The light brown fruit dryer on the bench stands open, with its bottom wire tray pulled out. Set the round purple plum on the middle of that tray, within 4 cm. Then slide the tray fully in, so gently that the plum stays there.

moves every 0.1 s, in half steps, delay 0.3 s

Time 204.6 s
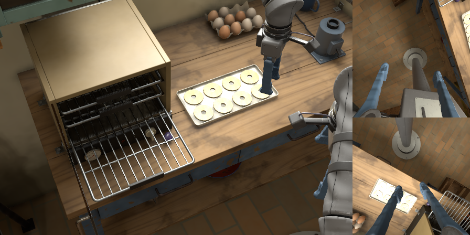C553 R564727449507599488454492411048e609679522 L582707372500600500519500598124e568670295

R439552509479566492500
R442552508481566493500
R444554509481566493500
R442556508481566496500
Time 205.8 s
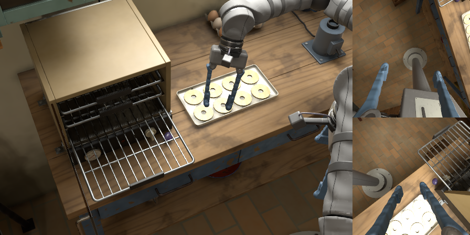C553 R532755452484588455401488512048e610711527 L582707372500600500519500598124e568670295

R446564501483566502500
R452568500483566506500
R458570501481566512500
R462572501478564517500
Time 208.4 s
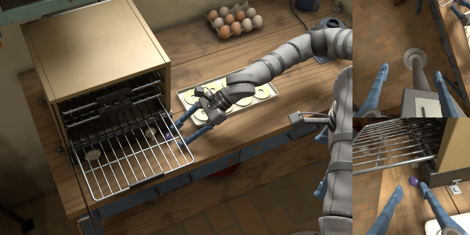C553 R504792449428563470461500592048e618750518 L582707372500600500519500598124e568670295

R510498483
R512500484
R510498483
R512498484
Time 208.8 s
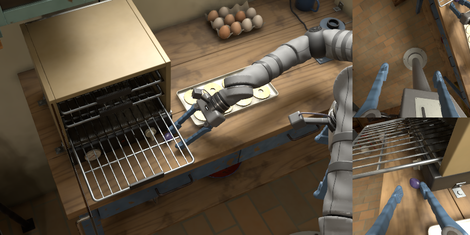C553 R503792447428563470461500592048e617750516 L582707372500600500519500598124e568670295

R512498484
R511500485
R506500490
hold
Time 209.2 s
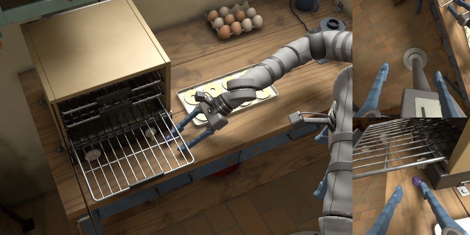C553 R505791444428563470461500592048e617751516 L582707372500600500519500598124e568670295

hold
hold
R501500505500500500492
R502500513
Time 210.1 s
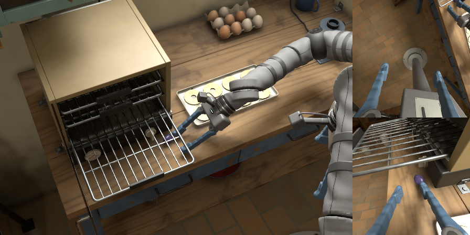C553 R506791444428563470461500592048e618752516 L582707372500600500519500598124e568670295

R469502501
R470502492
R472502488
R471500486
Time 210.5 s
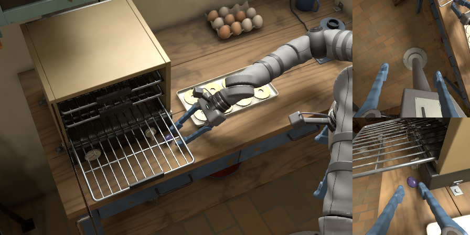C553 R502792448428563471463500593040e617751517 L582707372500600500519500598124e568670295

R473500487
R479500488500498500500
R490500490500492500500
R500500493500482500500
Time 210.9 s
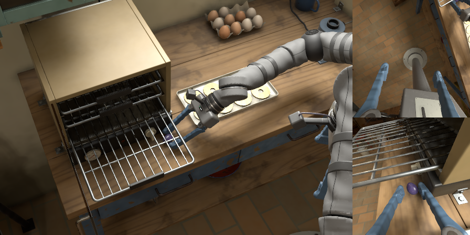C553 R497792447428563471463500593040e614751514 L582707372500600500519500598124e568670295

R508500491500474500500
R510500490500468500500
R513500489500466500500
R513500489500464500500
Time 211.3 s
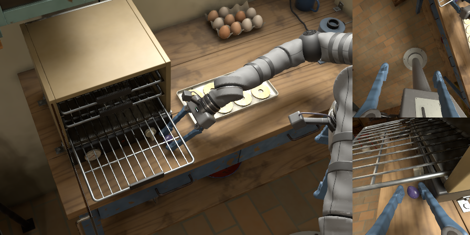C553 R496792445430563467457500590040e611750512 L582707372500600500519500598124e568670295

R513498489500466500500
R509500492500474500500
R506498494500482500500
hold
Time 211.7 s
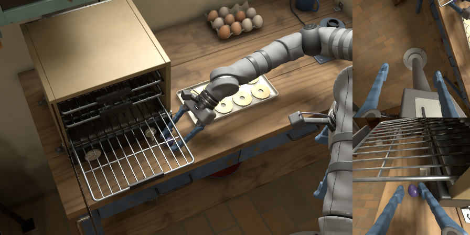C553 R498792443438563454440500580040e611746515 L582707372500600500519500598124e568670295

hold
hold
hold
R497500498498502499500
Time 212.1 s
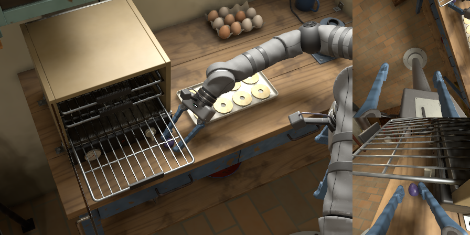C553 R499792442443563448432500574040e610744515 L582707372500600500519500598124e568670295

R491500495500504500484
R491500495500506500500
hold
R498500499
hold
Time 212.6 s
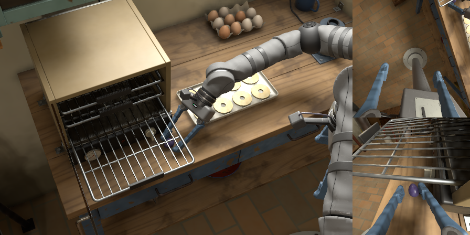C553 R499792442443563448433500574040e610744515 L582707372500600500519500598124e568670295

hold
R500500500500500500497
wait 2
R503494502
R511484504
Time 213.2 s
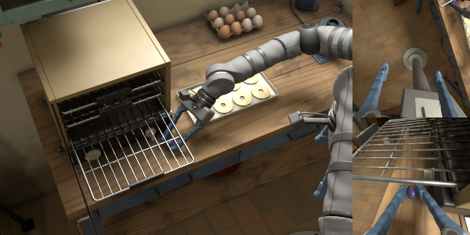C553 R498792441441563449434500575026e609744514 L582707372500600500519500598124e568670295

R525472510499502497500
R540462514501506494500
R551460516503510488500
R555464516504514486500
R548476514503512488500
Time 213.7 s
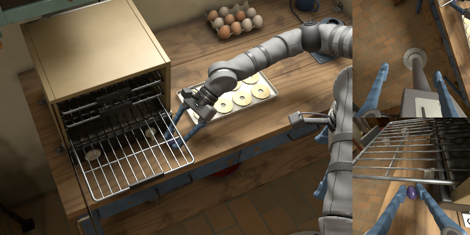C553 R500789442442564450435500576026e610743516 L582707372500600500519500598124e568670295

R533486510503508490500
R518492506
R506496501
hold
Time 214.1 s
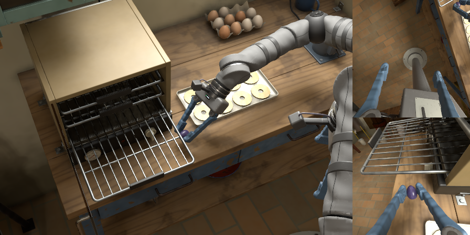C553 R509783445443568455441503581026e614739522 L582707372500600500519500598124e568670295

hold
hold
R503490502499502497500
R510474503500506493500
R519446507500510484500
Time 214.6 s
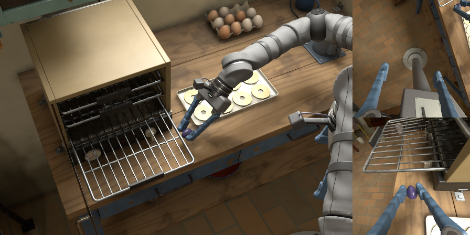C553 R510783445444570456441504581026e615738523 L582707372500600500519500598124e568670295

R523422509502516476500
R512406500502520476500
R494404487501524478500
R459414467502526485500
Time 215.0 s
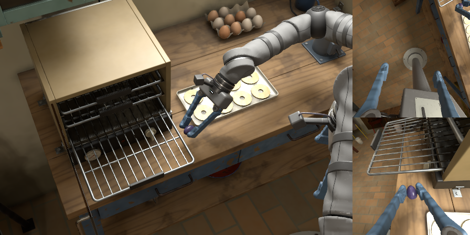C553 R512777446446573458445507583026e614735524 L582707372500600500519500598124e568670295

R425426454501530491500
R395446446503532499500
R380462444504532505500
R371476448507532511500
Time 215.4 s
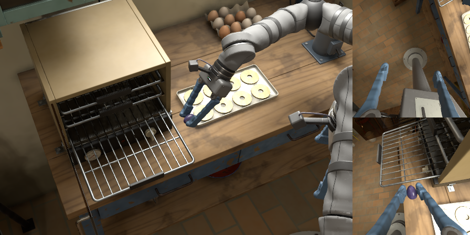C553 R510762444449579466458512590026e607725521 L582707372500600500519500598124e568670295

R367486451507532516500
R367496455509530521500
R371506460509528524500e442482388
R389524468509524524500e457480406
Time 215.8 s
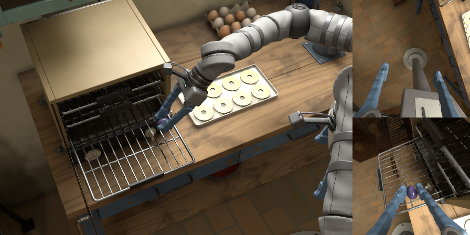C553 R490755434443579478476509597026e591719505 L582707372500600500519500598124e568670295

R415538479508518523500e470482427
R449548489e484494456
R474548497504504509500e494506478
R491542499
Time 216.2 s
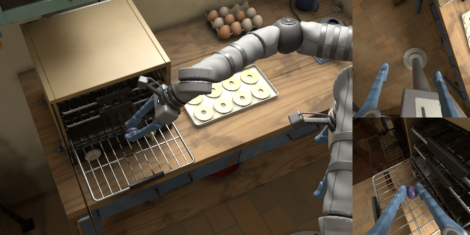C553 R469757427431572492491502600026e580716486 L582707372500600500519500598124e568670295

R500534500501500503518
hold
R502510501
hold
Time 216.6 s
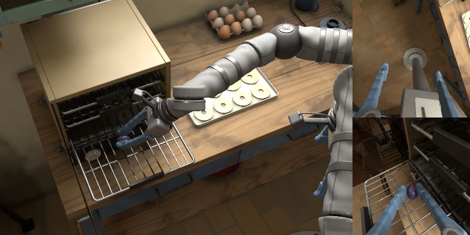C553 R464764426427569495494500600026e578716480 L582707372500600500519500598124e568670295

hold
hold
R500488500
R500472500
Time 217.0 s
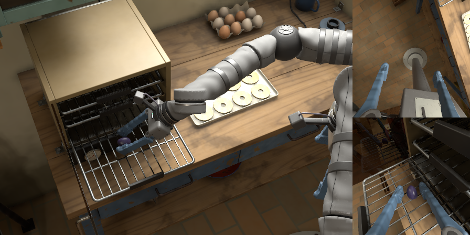C553 R464766426427568495493500600044e578717480 L582707372500600500519500598124e568670295

R502448497
R507436488501500498460
R521446468501502498460
R539470441502502497460e493460484
R556496415503502495462e490460473
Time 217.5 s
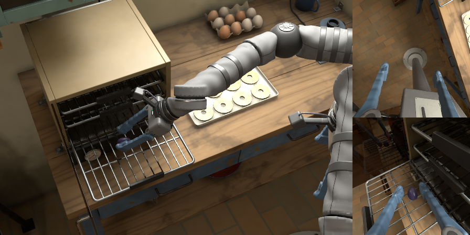C553 R464761426427568495493500600044e578715480 L582707372500600500519500598124e568670295

R566508397503502495500e487454458
R574518388502502492500e485456445
R576522385502502492500e487454435
R572528391503502490500e488460428
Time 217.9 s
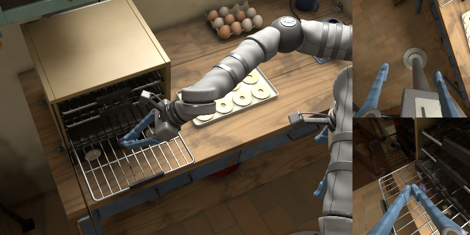C553 R470756418428569496494499600000e577708478 L582707372500600500519500598124e568670295

R565534404502504492500e491476428
R549546427502504492500
R535554451502506492500e496508447
R519556474e496506459
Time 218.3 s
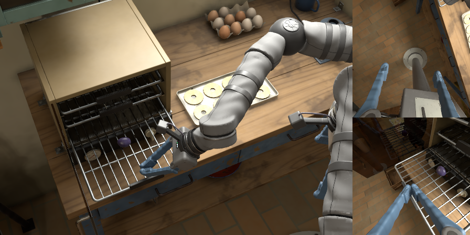C553 R484760397431572499496497600000e575701468 L582707372500600500519500598124e568670295

R510546487503504495500
R502528497
hold
hold
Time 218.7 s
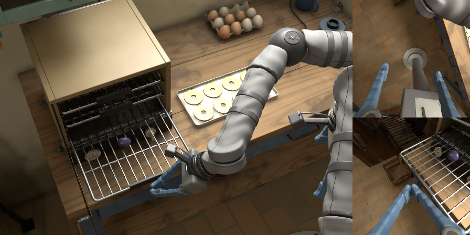C553 R490769389434575502499496600000e574701458 L582707372500600500519500598124e568670295

hold
R501500503
R499500506
R496500511500502500500
R493500517
